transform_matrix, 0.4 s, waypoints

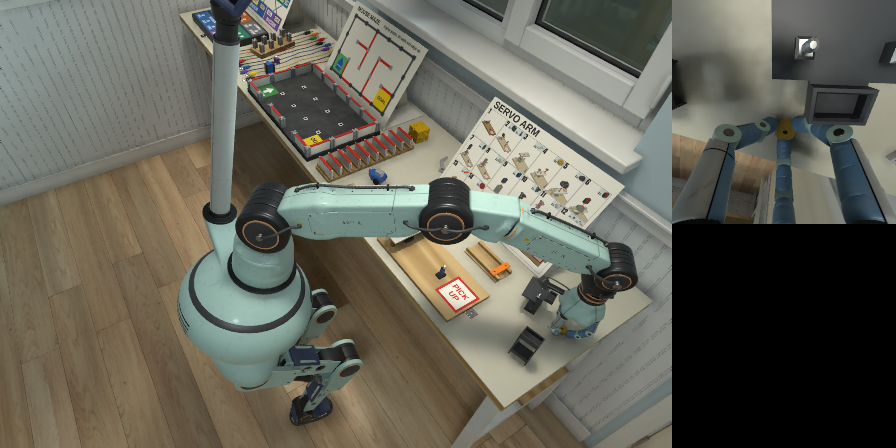R 536 -406 766, 0 1 -100, 100 -1 0, 19, tips 0 -17 147, 16 9 147, -15 9 147. Base. Camera -189 -667 1734, 28 60 -75, 91 -41 2
matrix: 0.007 1.000 0.001 0.536 1.000 -0.007 0.014 -0.406 0.014 0.001 -1.000 0.766; gripper: 0.019; thumb: 0.000 -0.017 0.147; index: 0.016 0.009 0.147; middle: -0.015 0.009 0.147
base: 0.000 0.000 0.000

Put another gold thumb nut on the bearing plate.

matrix: -0.055 0.999 0.003 0.530 0.998 0.055 0.013 -0.398 0.013 0.003 -1.000 0.838; gripper: 0.004; thumb: 0.000 -0.011 0.144; index: 0.008 0.004 0.143; middle: -0.008 0.005 0.143
